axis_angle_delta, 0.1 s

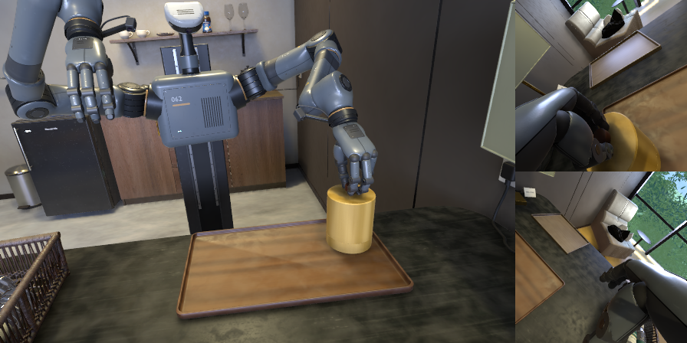R 571 -214 362, 0 0 -100, 100 0 0, 96, tips 17 -13 122, 29 106 123, 6 107 125, -18 107 121. L 697 253 152, 2 0 -100, -100 -1 -2, 18, tips 16 -28 123, 25 -61 125, 6 -64 125, -14 -42 56. Camera 1234 -99 453, -89 24 -38, 29 95 -7

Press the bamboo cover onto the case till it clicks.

right position: -0.1 -0.1 0.0; rotation: 0.23 -0.90 0.38 0.1
left position: -0.1 0.0 -0.1; rotation: 0.64 -0.75 -0.17 0.1; gripper: 0.5; thumb: 0.1 -0.2 0.0; index: 0.0 0.1 0.0; middle: 0.0 0.1 0.0; ring: 0.0 0.0 0.0
